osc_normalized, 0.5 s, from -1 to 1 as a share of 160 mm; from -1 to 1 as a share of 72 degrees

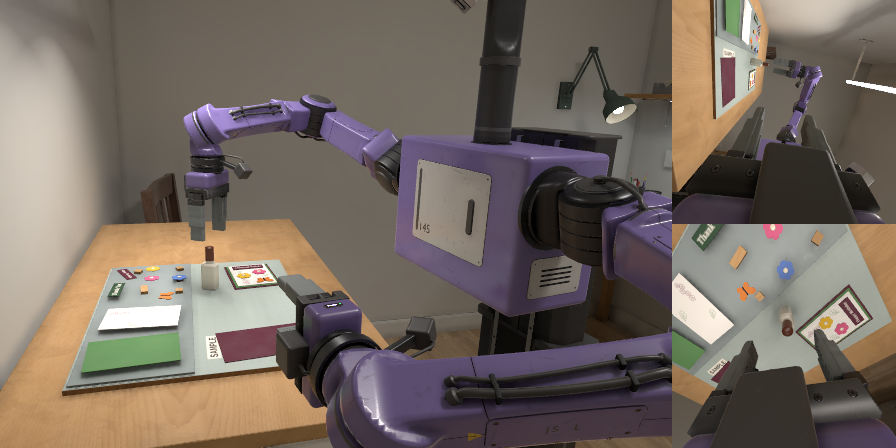R 467 -347 984, 1 0 -100, -63 -77 -1, 79. L 478 187 1030, 0 -100 0, 0 0 100, 52. Base. Camera 664 687 1268, -41 -88 -25, -91 42 4

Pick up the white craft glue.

[-0.004, -0.003, 0.002, 0.005, 0.000, 0.001, -0.52, 0.000, 0.000, 0.000, 0.000, 0.000, 0.000, -0.11, 0.000, 0.000, 0.000]
